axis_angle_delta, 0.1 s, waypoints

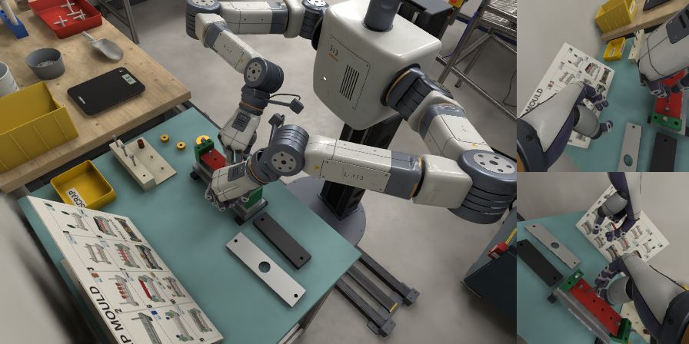R 500 66 1032, 5 2 -100, 91 42 5, 3, tips 15 37 124, 24 53 125, 7 56 125, -10 43 56, -22 42 51. L 585 167 1062, 0 0 -100, -82 57 0, 28, tips 15 -25 124, 23 -69 126, 6 -68 126, -10 -40 66, -22 -39 60. Base. Camera 784 535 1709, -36 -49 -79, -84 54 5

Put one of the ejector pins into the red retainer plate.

right position: 0.0 0.0 0.0; rotation: -0.69 0.70 0.18 0.2; gripper: 0.0; thumb: 0.1 1.1 -0.4; index: -0.1 -0.5 -0.2; middle: -0.1 -0.6 -0.3; ring: 0.0 0.0 0.0; little: 0.1 -0.1 0.0
left position: 0.0 0.0 0.0; rotation: 0.71 -0.16 -0.68 0.3; gripper: 2.9; thumb: 0.0 0.0 0.0; ring: 0.0 0.0 0.0; little: 0.0 0.0 0.0
base: 0.0 0.0 0.0
